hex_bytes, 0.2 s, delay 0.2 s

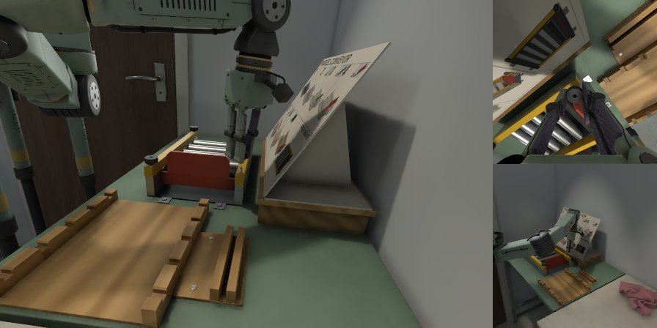R 1 147 461, -7 100 6, -69 0 -72, 25. Base. Camera 268, 3 36 93, 100 -7 0

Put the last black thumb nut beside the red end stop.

800800800800800800E0C800800800
